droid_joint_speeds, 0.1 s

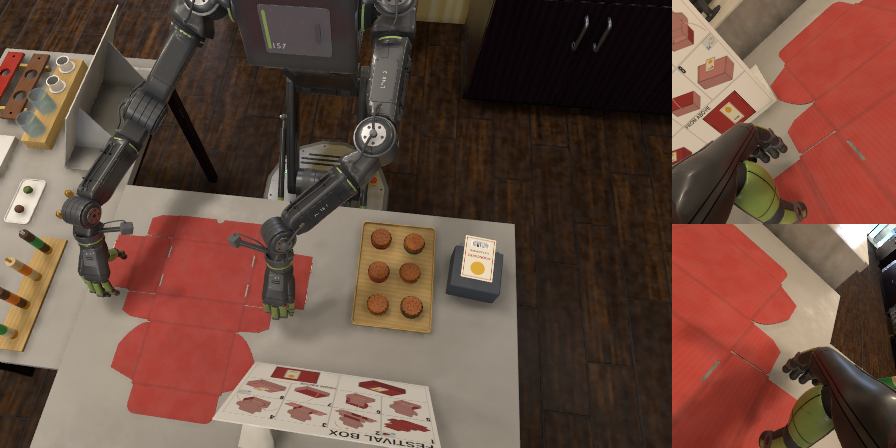R joints 48 29 -15 44 36 -65 -12, 621 -421 823, -17 1 -98, 98 0 -17, 79, tips 15 1 124, 20 96 126, 4 93 125, -12 94 122, -28 95 107. L joints 75 3 -98 47 62 -56 56, 624 5 831, -18 -1 -98, -98 2 18, 67, tips 15 -6 125, 21 -88 126, 4 -88 125, -12 -89 122, -28 -91 109. Torso joints 458. Base. Camera 973 243 2011, -43 -9 -90, -14 99 -4

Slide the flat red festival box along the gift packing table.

[0.00, 0.00, 0.00, 0.00, 0.00, 0.00, 0.00, 0.20, 0.000, 0.000, 0.000, 0.000, 0.000, 0.000, 0.000, 0.000, 0.000, 0.000, 0.000, 0.000, 0.000, 0.000, 0.000, 0.00, 0.00, 0.00, 0.00, 0.00, 0.00, 0.00, 0.30, 0.000, 0.000, 0.000, 0.000, 0.000, 0.000, 0.000, 0.000, 0.000, 0.000, 0.000, 0.000, 0.000, 0.000, 0.000, 0.000, 0.000, 0.000, 0.00]
